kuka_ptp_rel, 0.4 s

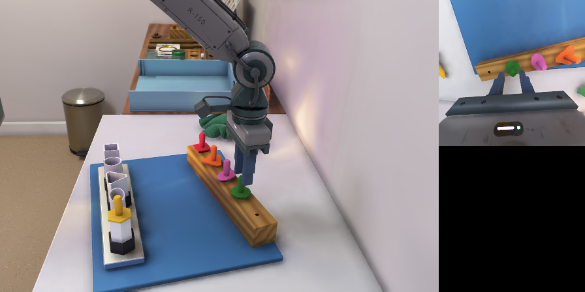R joints 15 56 1 75 0 50 -16, 665 -152 116, -1 1 -100, -4 100 1, 32. Torso joints 570. Base. Camera 427 -801 552, 24 84 -48, 97 -26 3

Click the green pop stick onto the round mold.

PTP_REL {A1 -0.07, A2 2.74, A3 -0.02, A4 -0.25, A5 -0.02, A6 -2.54, A7 0.05}
